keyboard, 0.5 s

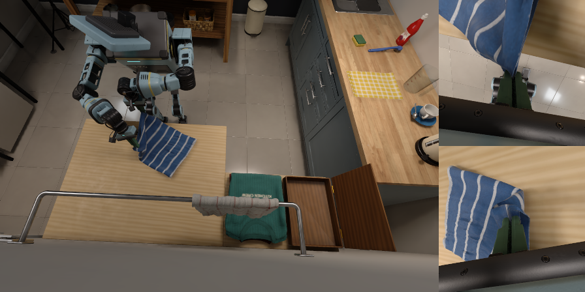R -426 1042 472, 33 89 -33, -94 33 -7, 2. L -424 1031 698, 12 99 -1, -99 12 6, 3. Base. Camera 1131, 3 91 42, 100 -4 0

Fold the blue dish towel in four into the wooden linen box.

R> d9 r24 s1 k2 x2 L> d12 r34 s2 i1 j10 x3
